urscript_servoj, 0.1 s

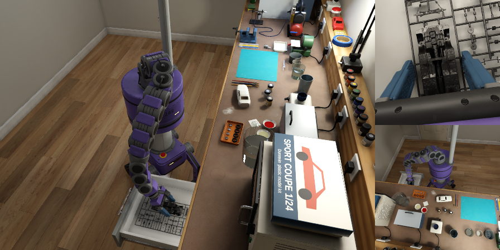R joints 16 35 21 15 69 15 23, 463 -265 476, 42 31 -85, 59 -81 0, 77. Torso joints 22. Base. Camera 1116 -638 1793, -57 44 -69, 64 77 -3
servoj([0.2860, 0.6094, 0.3715, 0.2700, 1.1983, 0.2641, 0.4069])
rq_move(46)
set_torso([0.022])
set_base([0.000, 0.000, 0.0000])

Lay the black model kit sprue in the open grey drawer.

servoj([0.3034, 0.6098, 0.3603, 0.2702, 1.2028, 0.2621, 0.4052])
rq_move(17)
set_base([0.000, 0.000, -0.0002])
